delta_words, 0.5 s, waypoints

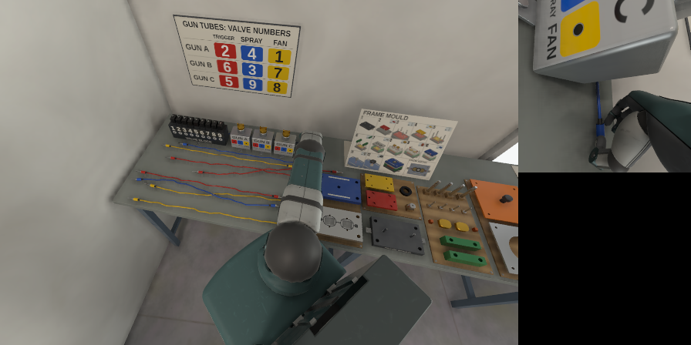R 285 945 857, 51 84 19, -35 0 94, 12, tips 17 28 106, 18 66 108, 6 43 74. Base. Head -37 55. Camera 953, 0 82 57, 100 0 0

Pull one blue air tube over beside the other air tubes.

R down 14 away 1 tipaway 0 open 1t500499501i500500500m500500500 B500500500
